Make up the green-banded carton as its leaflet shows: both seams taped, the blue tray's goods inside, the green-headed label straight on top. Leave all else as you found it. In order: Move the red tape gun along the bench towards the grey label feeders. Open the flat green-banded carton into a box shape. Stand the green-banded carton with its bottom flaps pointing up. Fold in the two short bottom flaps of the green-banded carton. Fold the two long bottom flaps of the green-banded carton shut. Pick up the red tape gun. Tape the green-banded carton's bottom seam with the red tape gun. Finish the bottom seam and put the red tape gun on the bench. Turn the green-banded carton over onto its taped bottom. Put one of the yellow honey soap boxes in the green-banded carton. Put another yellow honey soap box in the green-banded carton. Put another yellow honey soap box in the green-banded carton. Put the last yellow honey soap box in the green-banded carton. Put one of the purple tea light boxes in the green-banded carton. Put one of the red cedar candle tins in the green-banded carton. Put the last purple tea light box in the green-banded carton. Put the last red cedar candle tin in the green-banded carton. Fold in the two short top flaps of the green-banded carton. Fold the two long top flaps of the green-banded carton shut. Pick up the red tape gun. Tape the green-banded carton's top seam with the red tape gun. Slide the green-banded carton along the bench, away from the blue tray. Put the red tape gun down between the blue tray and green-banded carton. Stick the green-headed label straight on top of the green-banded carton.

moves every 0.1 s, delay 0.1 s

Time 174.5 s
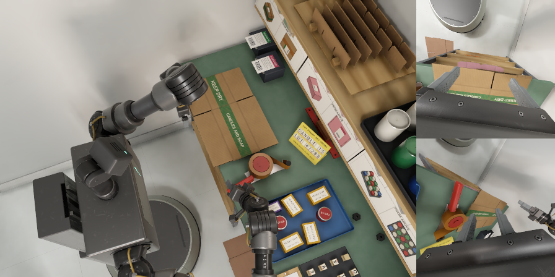C567 R518831345471569566425441529043e531788237 L465842429500600500472500596110e480724393

R519508483498539525500e487518461
R520509482499539525500e485519461
R519510481501539524500
R519511479502539524500
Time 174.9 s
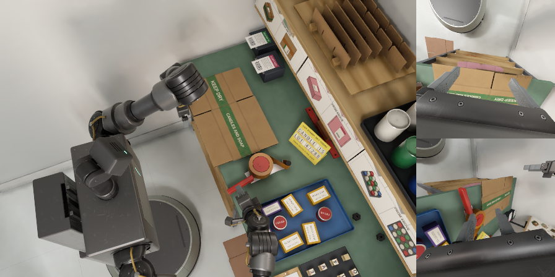C567 R525835338486563577470424557043e526795223 L465842429500600500472500596110e480724393

R519511478505539525500
R520512477507538525500
R520513477509538524500
R520515476512537523500
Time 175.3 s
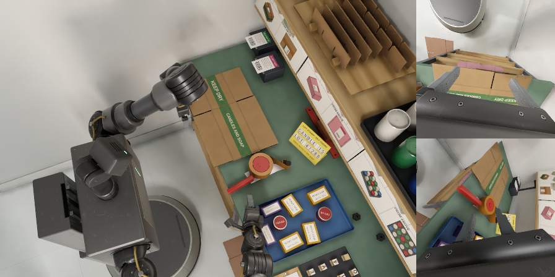C567 R532839329508554584525418551043e516804210 L465842429500600500472500596110e480724393

R519515475514537522500
R515513478513529517500
R509507487508517509500
hold
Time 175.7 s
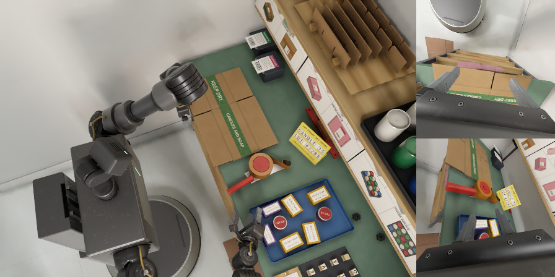C567 R538844321529545585557421522043e506811200 L465842429500600500472500596110e480724393

hold
hold
hold
hold
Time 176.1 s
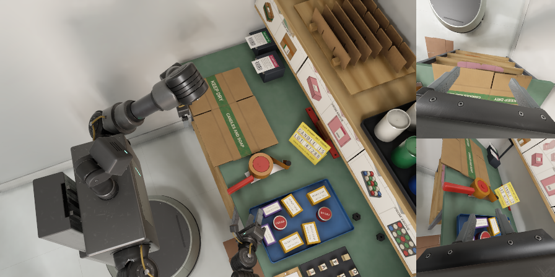C567 R538844321530544585557421521043e506811200 L465842429500600500472500596110e480724393

L499499500
L496498504500500501500
L489496511500500502500
L480493520500501504500
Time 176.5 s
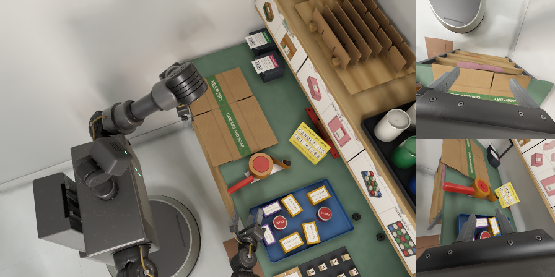C567 R538844321530544585557421521043e506811200 L464842431499600500472499596110e479724394

L469489527499501507500e494496521
L459485533499501509500e492496525
L448481535497500510500e489495529
L436477534495499511500e484494536
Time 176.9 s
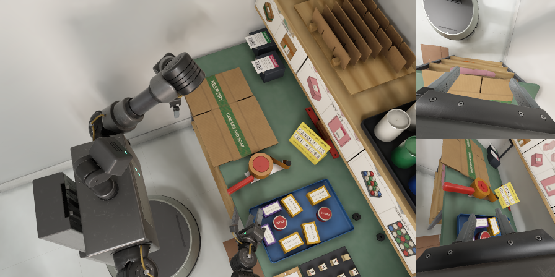C567 R538844321530544585557421522043e506811200 L450836442489599499473498596110e476722403

L425473530492499512500e481495539
L416469523489498513500e479495541
L410466512486496513500e476497543
L407463499482494511500e473498544
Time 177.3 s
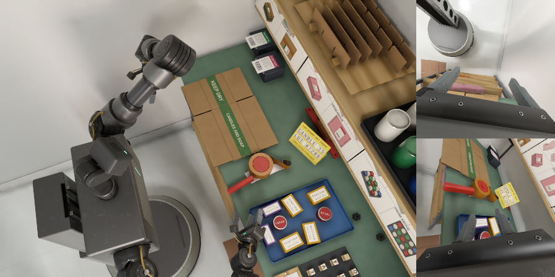C567 R538844321530544585557421522043e506811200 L420825452474595486471506595110e468719419

L407459487480492509500e470501545
L411456475477490505500e468503544
L420454464476489502500e467504542
L432453456476487498500e467507540
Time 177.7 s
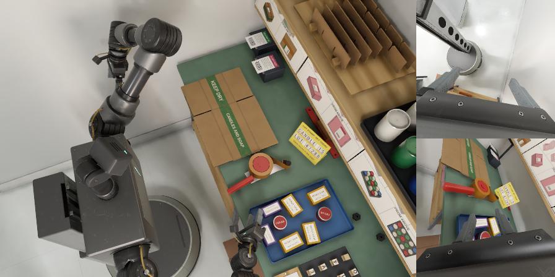C567 R538844321530544585557421522043e506812200 L387810446470585457459529586110e456719436

L444451451478485496500e467508536
L458452450480484493500e468510533
L471454452482484492500e470510529
L481457456485484490500e472511527
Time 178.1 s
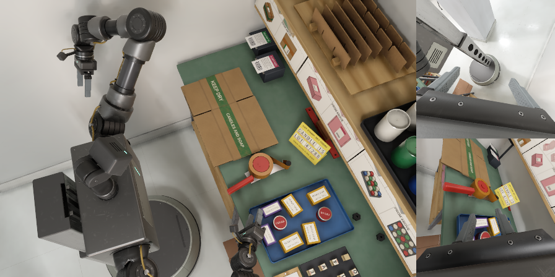C567 R538844321530544585557421522043e506811200 L369792428488572432447553566110e444722449

L489461463488485490500e474511523
L496466469491486491500e477511519
L500472477493488492500e482510516
L502478483495490494500
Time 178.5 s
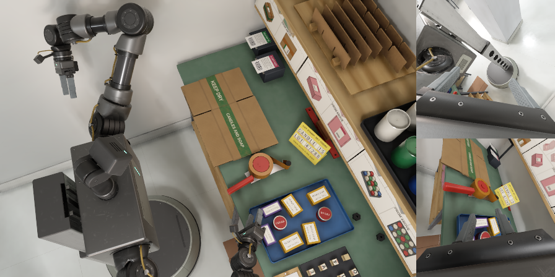C567 R538844321530544585557421522043e506811200 L366779416509564423444567549110e435725456

L502484489497493495500
L502491494498496497500
L501496497499498499500
hold
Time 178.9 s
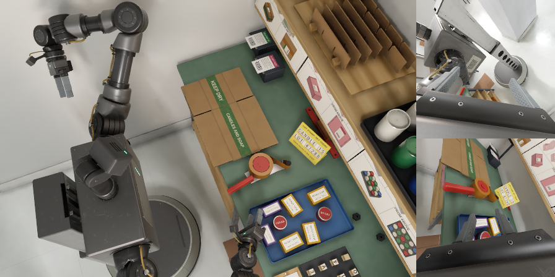C567 R538844321530544585557421522043e506811200 L367774413517561423444571543110e432726459

hold
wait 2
L499499499
L498495496500498502500
L497491490501495505500
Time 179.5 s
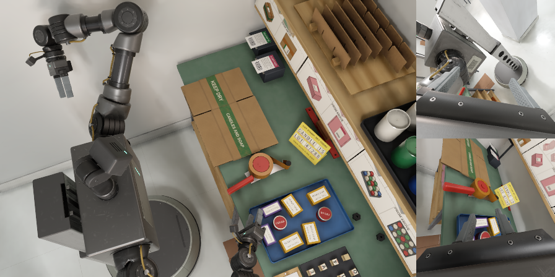C567 R538844321530544585557421522043e506811200 L366774413518561423443570542110e432727459

L496486484501492508500e496500502
L495481478501490510500e494500502
L497475473501488512500e493502504
L501471468501486514500e492505506
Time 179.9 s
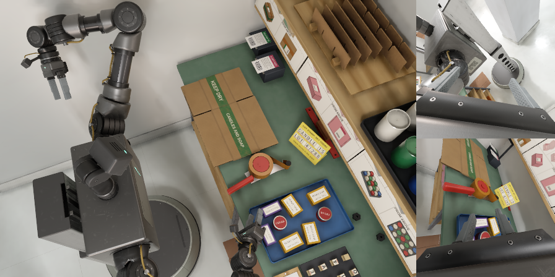C567 R538844321530544585557421522043e506811200 L365767405519565426430562536110e430727460

L507468465501484517500e492506507
L514465462501482519500e491507507
L523464460500481520500e490508508
L533464461500480520500e490509509
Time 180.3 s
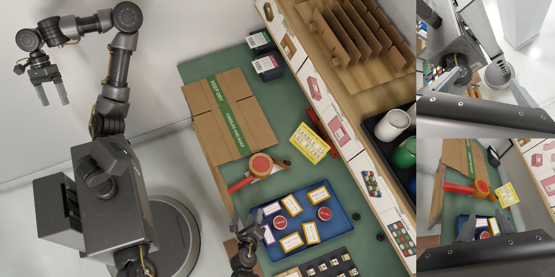C567 R538844321530545585557421522043e506812200 L368756393519571432413545522110e427728462

L543467463499478522500e489510510
L552471468499477523500e489511510
L560478475499477522500e488512510
L565485483500477522500
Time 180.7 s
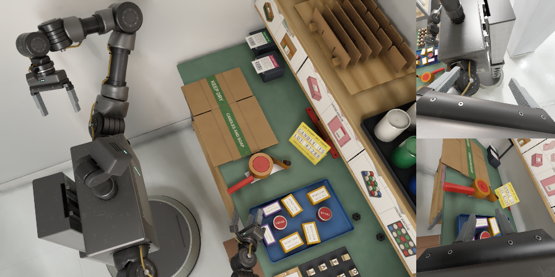C567 R538844321530544585557421522043e506811200 L386743378516578440401514493110e424731465

L568493491500477522500
L567501499501477521500
L564509507501478520500
L557515513502480519500e488511508
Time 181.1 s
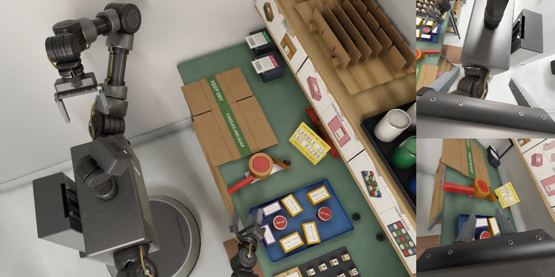C567 R538844321530544585557421522043e506811200 L408742375510583445406490468110e421735468

L550519517502482518500e489511507
L542522519502483516500e490509506
L534523519502486514500e492508505
L526522518502488513500e494506504
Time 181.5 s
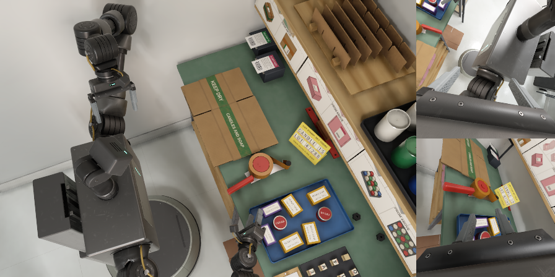C567 R538844321530545585557421522043e506811200 L426749381501586449420470448110e418739470

L519519516502491511500e495505503
L513515513502493508500e496504502
L508510508501495504500
L504505504501497502500
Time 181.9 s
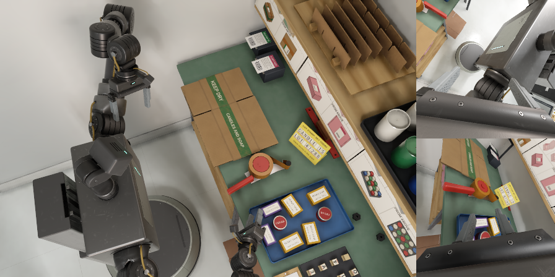C567 R538844321530545585557421522043e506812200 L434757387495587451431461438110e417741471

hold
hold
hold
L501500499
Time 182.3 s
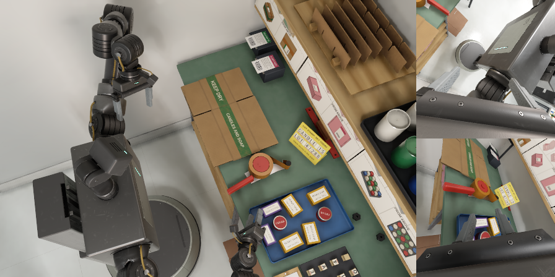C567 R538844321530544585557421522043e506812200 L434757387495587451432461437110e417741471

L506498497499499501500
L516496493497497504500
L531494487495494508500
L547495481493490511500e536493490
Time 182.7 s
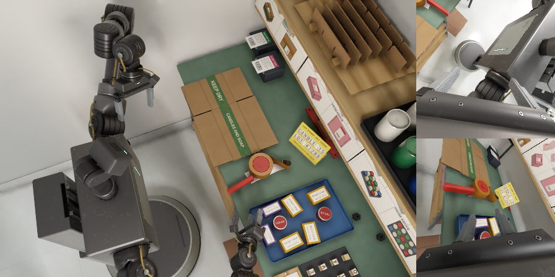C567 R538844321530544585557421522043e506812200 L438756385494586449435458437110e422740470

L562498475493486514500e545492485
L576507471494482516500e554495480
L589520468496478518500e564499474
L600538467499474520500e570506469
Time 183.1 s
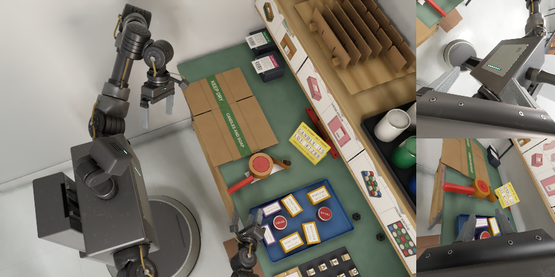C567 R538844321530545584557421522043e506812200 L461757375487580441457442430110e441738462

L605558467503471520500e573512463
L606581470508469520500e574520457
L598599476513468517500e570527453
L587614483519469514500e566533449
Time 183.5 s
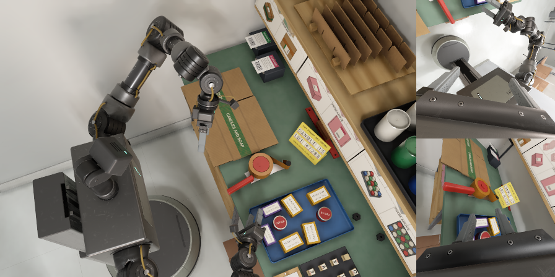C567 R538844321530545584557421522043e506811200 L500780362487580442501441419110e469744445

L571620491523472511500e558536447
L557621499525475507500
L544615505527478504500
L532601510526482501500
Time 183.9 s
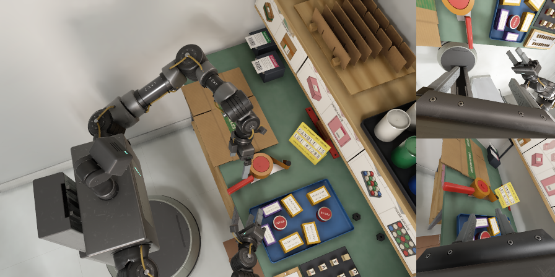C567 R538844321530545584557421522043e506811200 L527829358492594468540473412110e488758424

L523584512524487498500
L516566513521490497500
L511549511517494496500
L507532508512496497500
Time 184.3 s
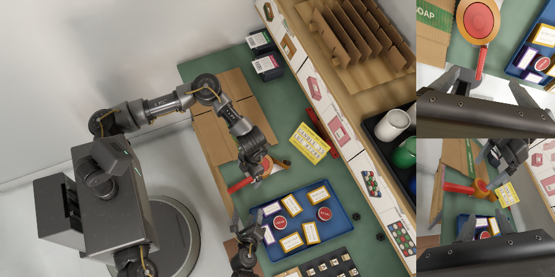C567 R538844321530545584557421522043e506811200 L534854362497600492551495414110e495770408

L504518505507498498500
hold
hold
L500499500500500499500
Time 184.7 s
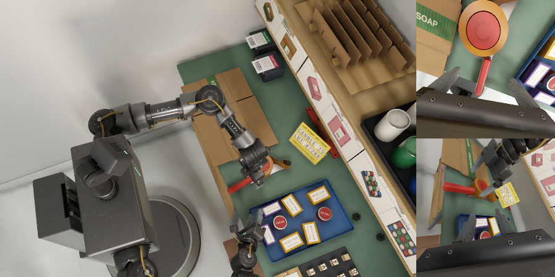C567 R538844321530544585557421522043e506811200 L535861363499600500553501416110e496772405

hold
L500501500500500500460
L501514501500501500460e501505498
L503530503499501500460e502516498
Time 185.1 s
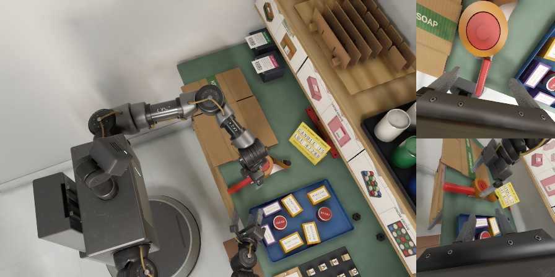C567 R538844321530544585557421522043e506811200 L535862363500600500553500415104e497772405

L504541504499502500460e502524496
L504541504500502499460
L503536503500501499473
L502529501
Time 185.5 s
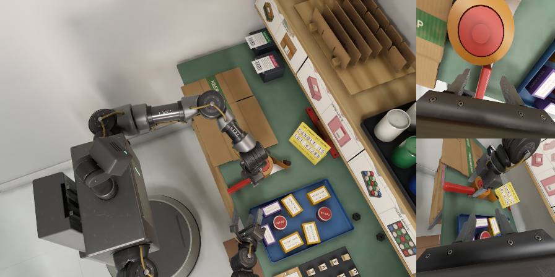C567 R538844321530545585557421522043e506812200 L537876365500600500551500414053e497782403

L500519500
hold
hold
L500499500500500500460
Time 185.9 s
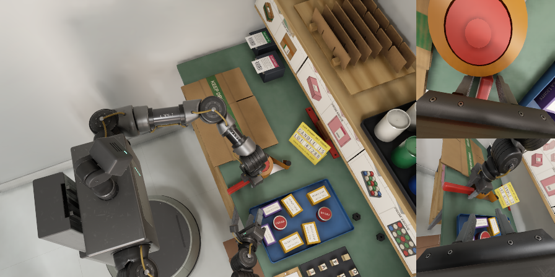C567 R538844321530544585557421522043e506812200 L537882365500600499552499414048e497785403

L500500500500500500460
L500500500500500500466
hold
hold
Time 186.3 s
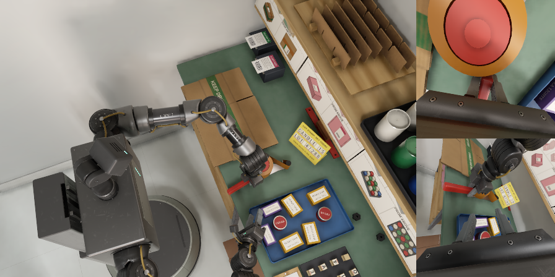C567 R538844321530544585557421522043e506812200 L537882365500600500552500414022e497785403

hold
L500494500
L500486500
L500474501
L500468500
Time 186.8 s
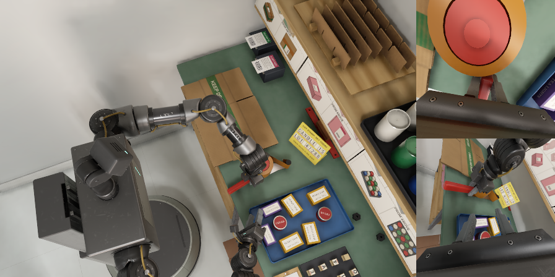C567 R538844321530545585557421522043e506812200 L537878365500600499552499414022e497782404

L500473500
hold
hold
hold
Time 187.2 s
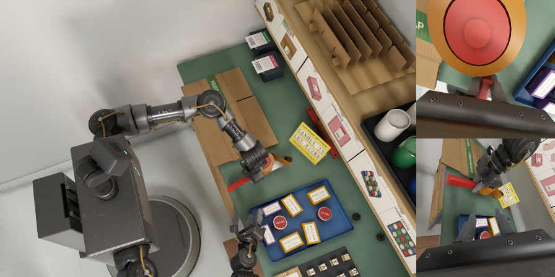C567 R538844321530545585557421522043e506812200 L537872365500600499552499414022e497778405

L500499500501501499500
hold
hold
L486493520499501498500
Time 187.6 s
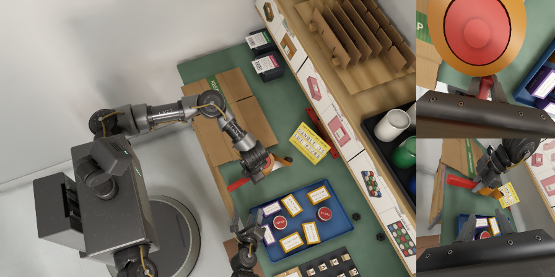C567 R538844321530544585557421522043e506812200 L537872365500600499551499414022e497778405

L472488541498502497500
L462484557496502496500e469485578
R496499505 L460486559495503497500e463487574
R486504520 L461488559496503498500e458490570
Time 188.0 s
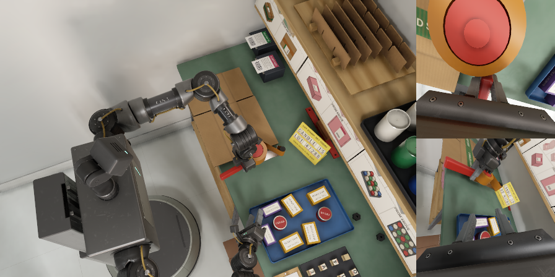C567 R538844322530545584557421522043e506811200 L524867385504600493548492412022e488774429

R474510536e516521532 L463491559497503498500e454493564
R465512550 L464492560498502498500e451493558
R464511553 L465493563498502498500e447494554
R463512554 L466495564498502498500e444496550
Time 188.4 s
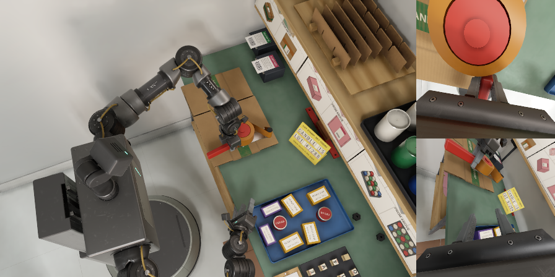C567 R528848337529544585557421522043e512821214 L513865405506599490545488411022e471772453

R463512552 L468496563e445498542
R463512552 L471498564499501499500e446499536
R464512552 L472500564500501499500e447501531
R464512552 L475501566e451501525
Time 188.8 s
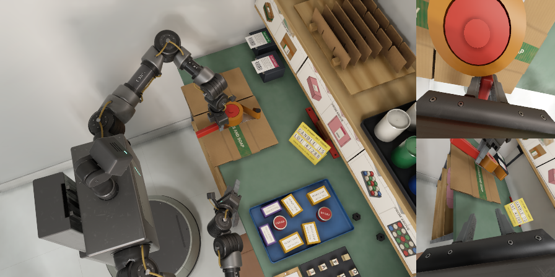C567 R514853360529545585557421522043e515834236 L502864433507599487543485411022e451772468

R464512552 L476503567e457502519
R464512551 L479503567502500500500e463502515
R464512551 L481503568503500500500e471500510
R464513552 L482504569504500501500
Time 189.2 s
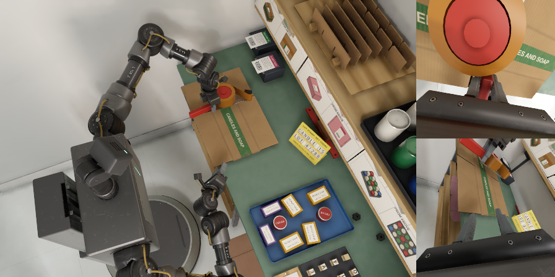C567 R502857378529545584557421522043e508847259 L496866455506599487542486410022e436773475

R464512552 L484505569504500501500
R465512551 L487505569505499501500
R465512551e475507554 L489505569506499501500
R465512551e476501555 L492504570506499501500e510510498
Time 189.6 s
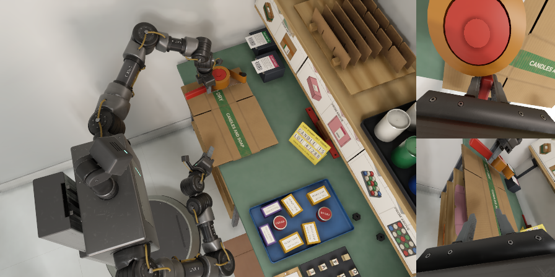C567 R490862398529545584558421522043e498854280 L491869481504600492543491410022e433774476

R467510548e477497551 L494504570506499502500e520511495
R477507532e483498534 L496504568507498502500e529515491
L497504564507498502500e539518486
Re499500502 L499501546506499501500e534517486
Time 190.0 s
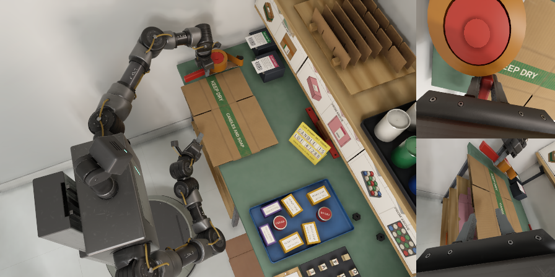C567 R481865412530545584557421522043e492853294 L490871508501600498545497411022e443779473

L501499521e520509491
R500502498e501507500 L501499505503500500500e504503498
Re502502501 Le498498501
hold
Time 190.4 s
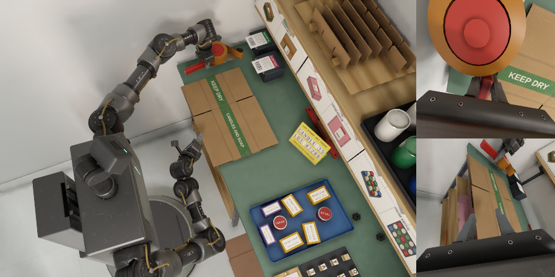C567 R481865412530545584557421522043e492853294 L490871513500600501545501411022e448782470

hold
hold
hold
hold
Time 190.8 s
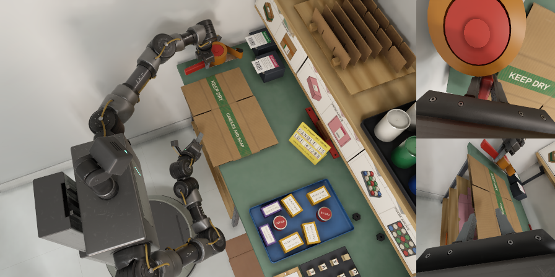C567 R481865412530545585557421522043e492853294 L490871513500600501545501411022e448782470

hold
R500499499
hold
hold
hold
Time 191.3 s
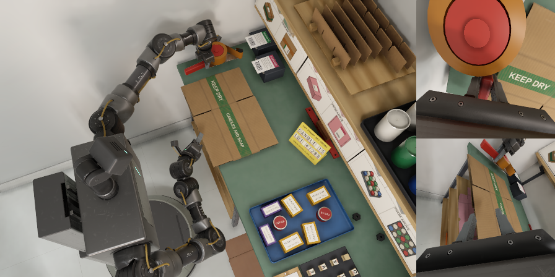C567 R481865412530545584557421522043e492853294 L490871513501600501545501411022e448782471

R500500499 L500506499
L500515499
L500521499500499500500
L501519501
L500516501
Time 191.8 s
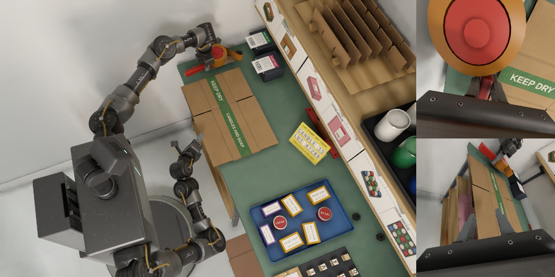C567 R481865412530545584557421522043e492853294 L490878513500600500546500411022e450787469

L500513500500500500526
L500508500
hold
hold
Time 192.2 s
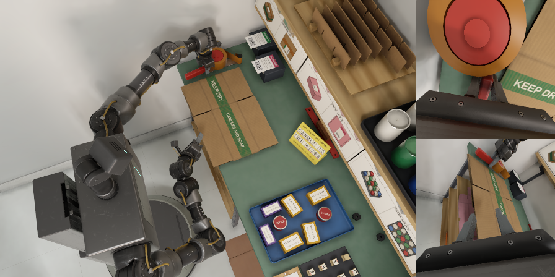C567 R481865412530545585557421522043e492853294 L490882513500600500546500411037e452790468

hold
hold
hold
hold
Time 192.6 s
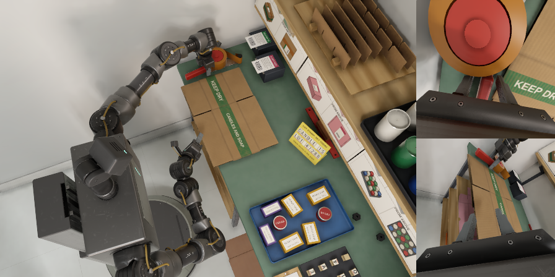C567 R481865412530545585557421522043e492853294 L490882513500600500546500411048e451790468

L500489500
L500478500
L500465500
L499462496500500499460
L503469480499499495460
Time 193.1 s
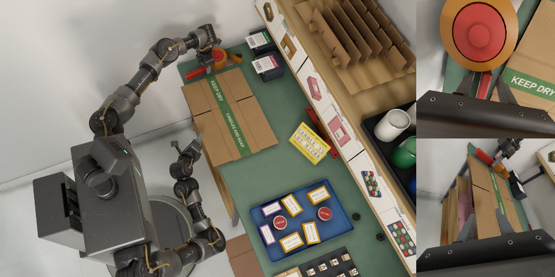C567 R481865412530545585557421522043e492853294 L490873513500600500546500411048e448782470

L506481464499497491460
L510486451499495487500e437497520
L513487443497494485467
L516488437494494484500
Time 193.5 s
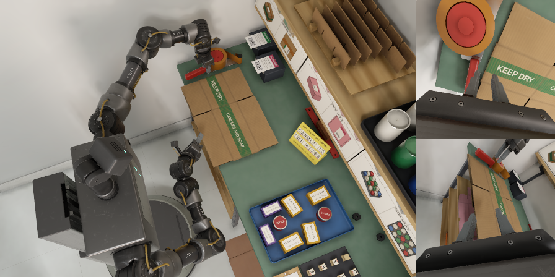C567 R481865412530545585557421522043e492853294 L493865497515599499550492414005e427779478

L519492433491495484500
L520495432489494486500
L521499432486494488500
L522502432483494490500
